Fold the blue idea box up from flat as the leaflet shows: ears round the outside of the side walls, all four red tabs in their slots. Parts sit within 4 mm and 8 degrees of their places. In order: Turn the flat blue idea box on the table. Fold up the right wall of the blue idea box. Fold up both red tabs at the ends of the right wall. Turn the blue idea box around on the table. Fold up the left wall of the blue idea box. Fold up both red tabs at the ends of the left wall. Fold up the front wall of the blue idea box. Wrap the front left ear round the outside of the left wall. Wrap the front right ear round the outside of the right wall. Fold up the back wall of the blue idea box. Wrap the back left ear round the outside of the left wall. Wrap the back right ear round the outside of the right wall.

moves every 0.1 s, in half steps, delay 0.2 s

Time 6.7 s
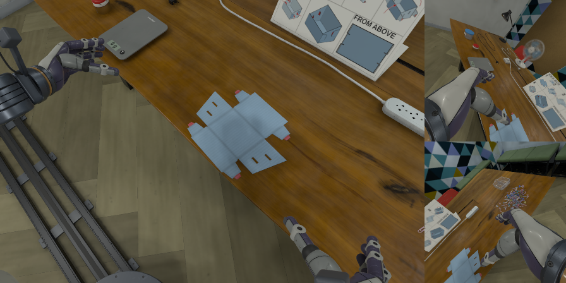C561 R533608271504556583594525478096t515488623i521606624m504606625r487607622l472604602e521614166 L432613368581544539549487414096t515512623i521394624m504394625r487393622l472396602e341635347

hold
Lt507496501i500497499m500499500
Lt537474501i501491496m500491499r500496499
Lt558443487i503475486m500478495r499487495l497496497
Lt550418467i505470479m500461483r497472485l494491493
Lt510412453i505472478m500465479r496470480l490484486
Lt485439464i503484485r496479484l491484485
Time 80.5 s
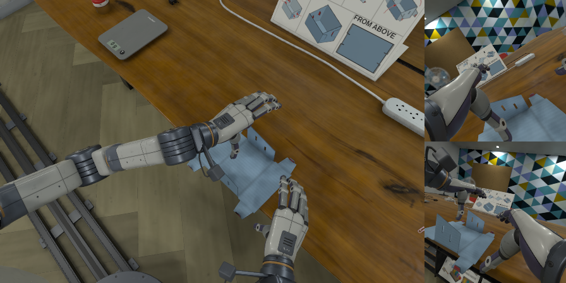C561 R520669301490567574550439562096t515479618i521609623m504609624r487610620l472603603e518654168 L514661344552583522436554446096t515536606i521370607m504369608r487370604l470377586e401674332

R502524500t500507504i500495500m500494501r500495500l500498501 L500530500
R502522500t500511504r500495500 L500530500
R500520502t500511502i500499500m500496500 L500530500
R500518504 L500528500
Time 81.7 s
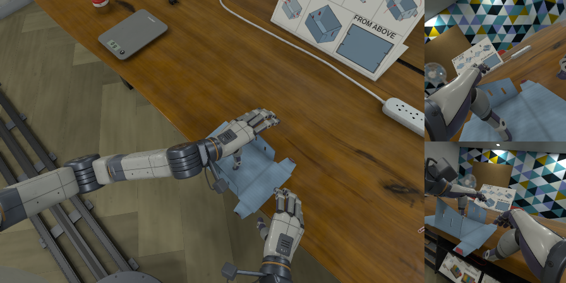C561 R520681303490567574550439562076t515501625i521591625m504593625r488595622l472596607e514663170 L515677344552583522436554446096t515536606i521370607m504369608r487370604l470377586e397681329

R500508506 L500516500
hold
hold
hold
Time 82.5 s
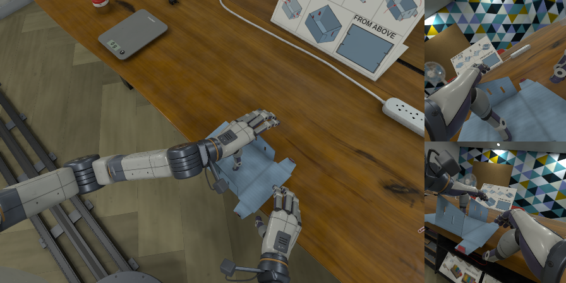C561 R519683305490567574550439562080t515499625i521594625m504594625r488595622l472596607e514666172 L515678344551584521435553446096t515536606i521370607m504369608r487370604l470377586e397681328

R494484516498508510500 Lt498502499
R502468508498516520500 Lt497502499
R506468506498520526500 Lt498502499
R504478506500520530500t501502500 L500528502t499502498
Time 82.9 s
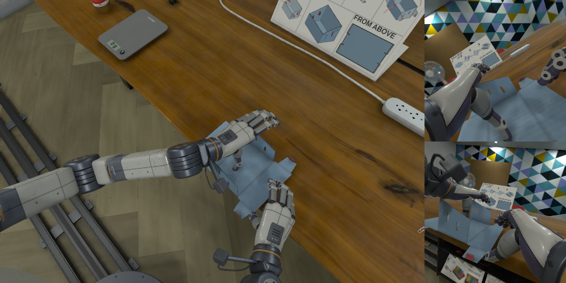C561 R516681309490567574555442560081t514498624i521594625m504594625r488595622l472596607e514666176 L515678344550584520435552445096t515536607i521370607m504369608r487370604l470377586e397681329

R502484508500518532500 Lt500502498
R502488508498516532500t502503500 Lt499502497
R500494510498514532500 Lt497502497
R498498512498512532500t503503500 Lt496503498
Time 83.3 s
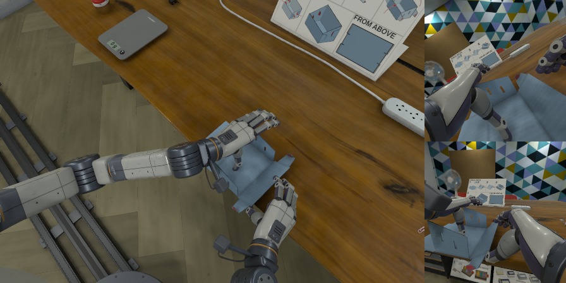C561 R516676310486564576574456551081t514498624i521594625m504594625r488595622l472596607e514667179 L515678344550584520434552445096t515535607i521370607m504369608r487370604l470377586e397681329

R496500512496510534500 Lt497503498
R496502514494506534500t504503501
R494508516492500532500 Lt497504497
R492514516492490530500e516476514
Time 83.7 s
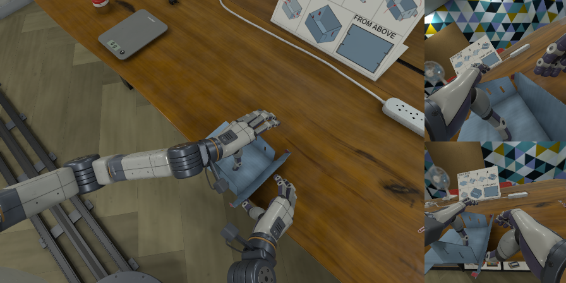C561 R515675312477561576586477545079t513500624i521594625m504594625r488595622l472596607e514669182 L515678344550584520434552445096t515535607i521370607m504369608r487370604l470376585e397681329

R488514514492482526500 Lt497504496
R486512510492476520500t503499500 Lt497504496
R480508506496470512500 Lt498504495
R480504504498468504500t503497500 Lt497504495
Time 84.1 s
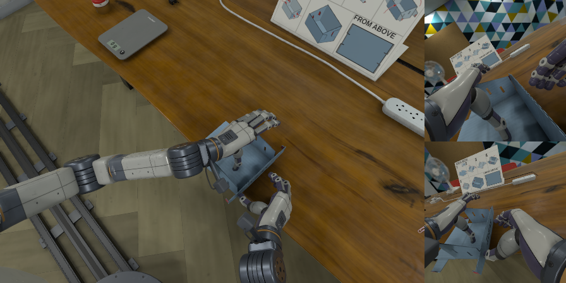C561 R512677314458558570584497553076t515503625i521594625m504594625r488595622l472596607e517664185 L515678344550584520434552445096t514536606i521370607m504369608r487370604l470376585e397681329

R488502502500480500500 Lt497505495
Rt501498500 Lt498505495
Rt499499499 Lt499505495
Rt498500499i501498500 Lt499506495
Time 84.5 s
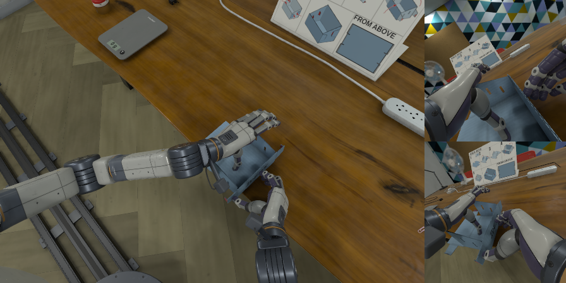C561 R509678314445557561574500567080t518500625i520596625m504594625r488595622l472596607e520658186 L515678344550584520435552445096t514536606i521370607m504369608r487370604l470376585e397681329

Rt498500500
hold
R496502502498502500500i501498500 Lt499506495
R486502498498514500500i501497501
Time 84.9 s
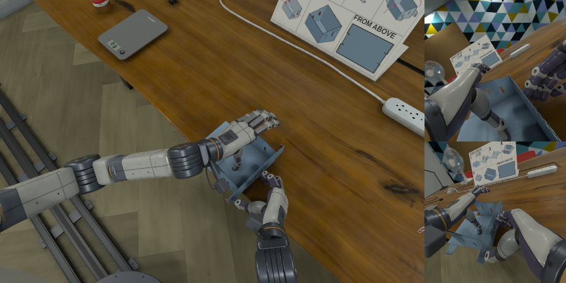C561 R508678314445557561574500567080t516499624i520595625m504594625r488595622l472596607e520658186 L515678344550584520435552445096t514536605i521370607m504369608r487370604l470376585e397681328

R480502498500528500500 Lt500506494
R484502506500536500500i501498501
R494502516500534500500
R504502520500526502500
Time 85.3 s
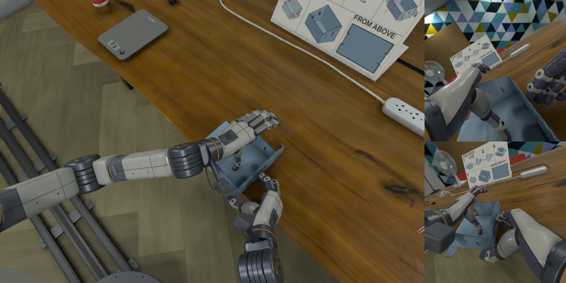C561 R506678314454558567582500557079t515500625i521593626m504594625r488595622l472596607e518662185 L515678344550584520435552445096t514536605i521370607m504369608r487370604l470376585e397681329

R508502518500516502500 Lt500507494
R512502516500508500500e498504516
R510502514500504500500i500501499e502498512
R506502510t501501500
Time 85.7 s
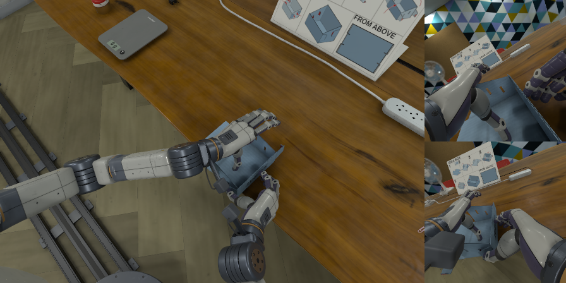C561 R507677317465557574590501543080t515499624i522593626m504594625r488595622l472596607e514670191 L515678344550584520435552445096t515537605i521370607m504369608r487370604l470376585e397681328

R504502506500502500500
Ri500501500
R502504502t502504500
R502504498500498500500t502497501i500508500m500509500r500508500l500506497
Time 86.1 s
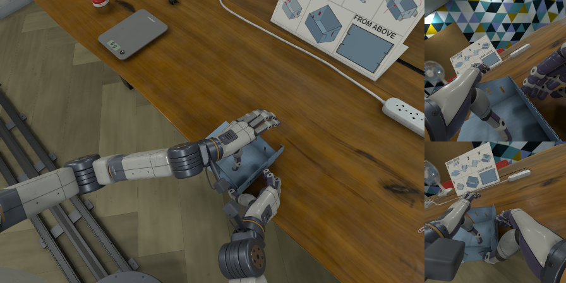C561 R508677318466557575591500542083t514496624i521594625m504594625r488595622l472596607e515670192 L515678344550584520435552445096t515537605i521370607m504369608r487370604l470376585e397681329

R506504490500490500500t503486496i500517496m500518497r500516497l500512493
R512504482498480500500t502483495r500515497
R524504480498474500500t500490496r500510497l500508495 Lt499507494
R534500488500472500500r500504499
R538502504500478500500t499501500l499504497
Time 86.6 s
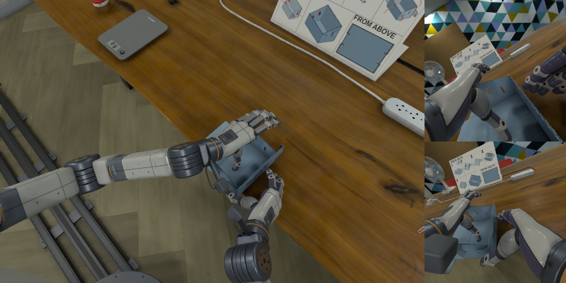C561 R509678316459558570586500550096t517482620i521610622m504611623r487610619l473604602e517664187 L515678344550584520435552445096t515537605i521370607m504369608r487370604l470376585e397681329

R536502518500486500500t500501500l499503498
R530502528500492500500t499500500 Lt499507494
R526502532500496500500l500502498
R524504532500496500500l500501499e506488532
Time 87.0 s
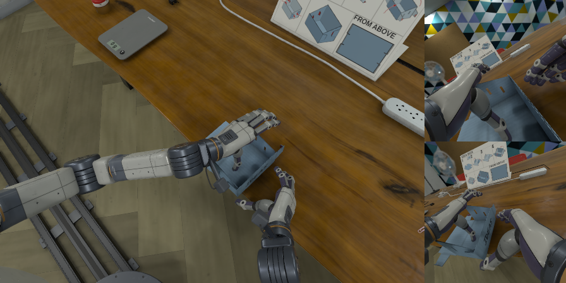C561 R515678316450558564579500562096t516482620i521611621m504612622r487613619l472607600e520658187 L515678344550584520435552445096t515537605i521370607m504369608r487370604l470376585e397681329

R522504532500496500500l500501499e506486532
R518502534500496500500
R510504534500492500500
R500504530500484500500
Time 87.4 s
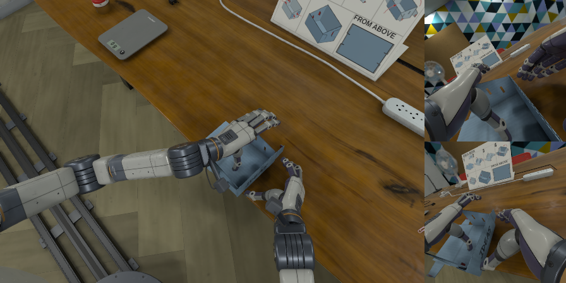C561 R520678322447557563576500565096t515482620i521611621m504612622r487613619l472607600e522656193 L515678344550584520435552445096t515537605i521370607m504369608r487370604l470376585e397681329

R490504522498478500500
R490502512498472500500
R494502502500466500500
R496502496500466500500
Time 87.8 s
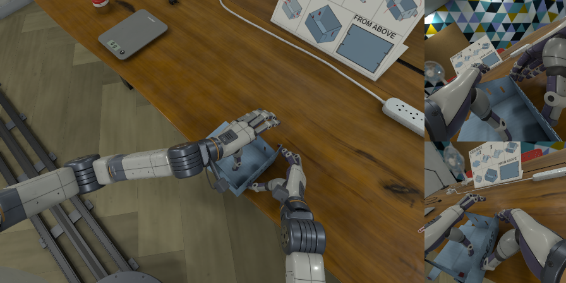C561 R520678328441558556569500572096t515482620i521612621m504612622r487613619l472607600e522654201 L515678344550584520435552445096t515537605i521370607m504369608r487370604l470376585e397681329

R498502492500470500500i500499500 Lt498507494
R498502490500474500500
R498502490500478500500
hold
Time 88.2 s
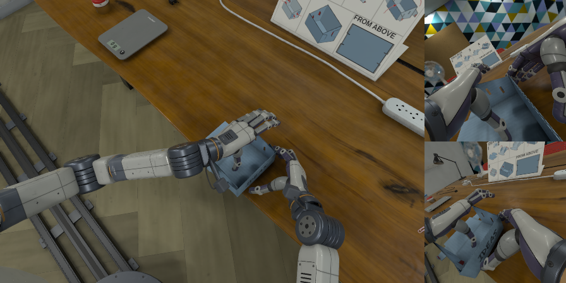C561 R518678326429558541551500586096t515482620i521612621m504612622r487613619l472607600e520657206 L515678344550584520435552445096t515537605i521370607m504369608r487370604l470376585e397681329

R500500498500496500500i501496502
R498500500i501495503
hold
R502502502500502500500i502494503 L500520502
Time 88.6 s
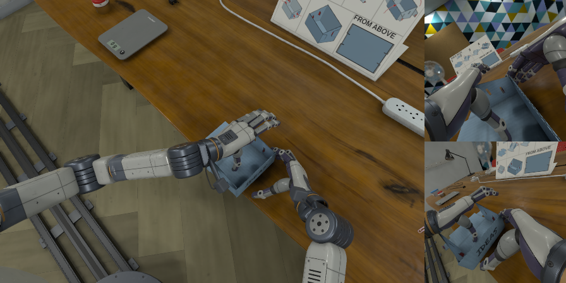C561 R518678324426557534542500591096t515482620i520614619m504613622r487613619l472607600e520658207 L515678344550584520434552445096t515537605i521370607m504369608r487370604l470376585e397681329

R516502502500514500500i502493503 L500506502
R528498498502524496500i502493502 L500490502e496498504
R532484488508528490500i500497501 L500474502
R528472478512528486500i499502499 L500462500t499506495
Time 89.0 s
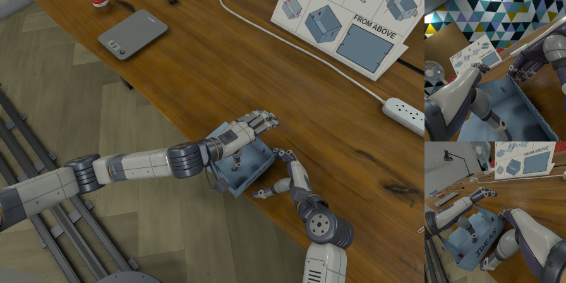C561 R519678325427557537545500589096t515482620i522611622m504612622r487613619l472607600e520657206 L515678344549585520434552445096t515537605i521370607m504369608r487370604l470376585e397681329

R524466472514526484500i499504499e514472438 L500458498t500501500
R520468476514520484500 L500464500t501500501
R512482488508510490500i500502499 L500480500t501499501
hold
